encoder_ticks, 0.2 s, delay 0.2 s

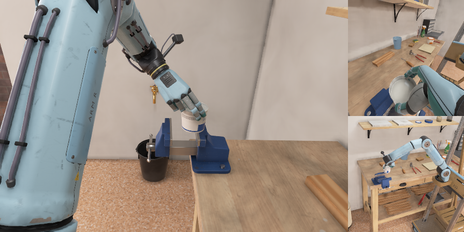R joints 10 34 2 86 137 -87 -5, 770 -310 1104, 19 -51 -84, -93 -36 0, 72, tips 14 5 124, 24 93 125, 6 91 125, -10 42 56, -22 42 51. Torso joints 631. Camera 89 -224 1434, 88 -4 -46, -3 -100 4
2161,2433,2071,3023,3602,1056,1992,72,14,5,124,24,93,125,6,91,125,-10,42,56,-22,42,51,631

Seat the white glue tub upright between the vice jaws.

2135,2519,2078,2903,3620,1002,2011,58,16,24,124,23,83,126,6,82,124,-11,42,57,-21,42,51,631
